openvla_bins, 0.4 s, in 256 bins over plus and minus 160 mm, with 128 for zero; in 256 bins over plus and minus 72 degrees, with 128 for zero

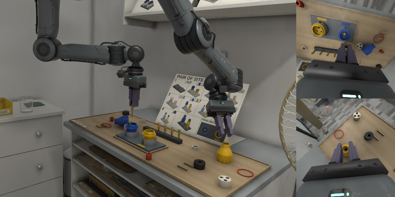R 277 122 898, 5 86 -50, -99 -3 -14, 22. L -60 21 1066, -5 98 20, -67 -18 72, 9. Base. Camera 398, 6 -98 -20

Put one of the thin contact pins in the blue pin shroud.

119 133 138 132 133 129 59 128 128 128 128 128 128 0 128 128 128
